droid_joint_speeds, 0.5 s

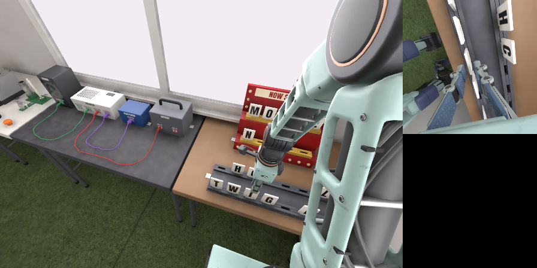R joints -22 23 -11 135 10 22 -88, 359 70 121, 1 0 -100, 100 0 1, 20. Torso joints 356. Base. Camera -5 161 752, 64 22 -74, 32 -95 0

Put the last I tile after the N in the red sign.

[0.05, 0.10, 0.06, 0.01, 0.04, -0.11, -0.04, 0.86, 0.000, 0.000, 0.000, 0.000]
